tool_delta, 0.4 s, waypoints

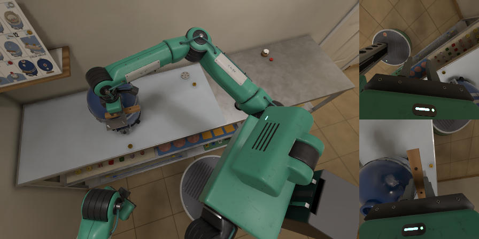R -255 641 334, -1 100 2, 27 2 -96, 23. L -204 688 -21, 0 100 -1, -84 0 54, 35. Base. Camera 940, -1 91 41, 100 1 0

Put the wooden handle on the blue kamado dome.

R441513535498500498477 L500500500 B500500500
